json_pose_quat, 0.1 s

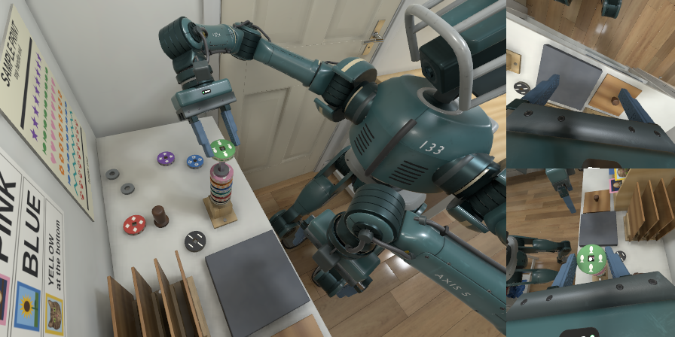R 481 -199 271, 0 71 -71, 100 -2 -1, 52. L 435 84 167, 0 0 -100, 0 100 0, 110. Base. Camera 680 88 637, -46 -44 -77, -79 60 13
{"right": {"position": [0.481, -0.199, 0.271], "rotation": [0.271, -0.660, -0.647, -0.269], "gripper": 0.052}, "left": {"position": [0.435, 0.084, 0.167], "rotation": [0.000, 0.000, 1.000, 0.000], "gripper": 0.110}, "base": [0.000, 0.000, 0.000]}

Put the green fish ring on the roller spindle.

{"right": {"position": [0.481, -0.200, 0.240], "gripper": 0.044}}
